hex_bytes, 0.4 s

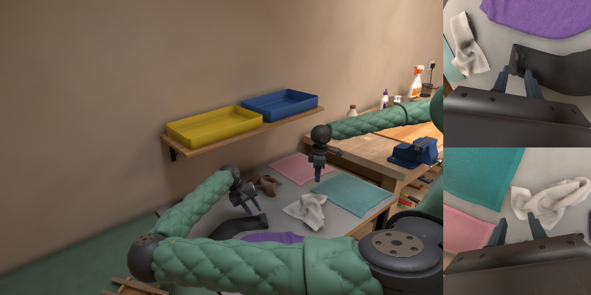R 393 723 1142, 0 100 0, -26 0 -97, 44. L 89 783 997, 48 88 1, -88 48 -2, 32. Camera 856, -3 43 90, 100 6 0

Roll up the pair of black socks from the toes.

8008008008008008009957F965F8D54FE8047F9A28
